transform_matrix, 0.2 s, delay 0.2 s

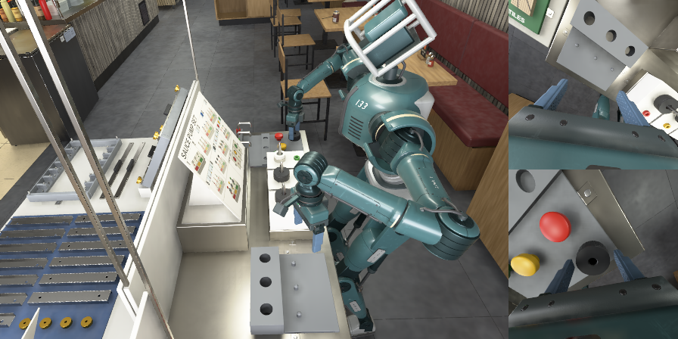R 276 -419 39, 0 0 -100, -42 -91 0, 73. L 323 411 250, 0 1 -100, 35 -94 -1, 90. Base. Camera 418 992 913, 4 -79 -61, -100 0 -6
right matrix: 0.906 -0.423 -0.002 0.276 -0.423 -0.906 0.001 -0.419 -0.002 0.000 -1.000 0.039; gripper: 0.073
left matrix: 0.938 0.347 -0.001 0.323 0.347 -0.938 0.005 0.411 0.001 -0.005 -1.000 0.250; gripper: 0.090
base: 0.000 0.000 0.000

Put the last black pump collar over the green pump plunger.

right matrix: 0.906 -0.423 0.000 0.277 -0.423 -0.906 0.001 -0.419 0.000 -0.001 -1.000 0.028
left matrix: 0.937 0.348 -0.001 0.323 0.348 -0.937 0.006 0.411 0.002 -0.006 -1.000 0.251
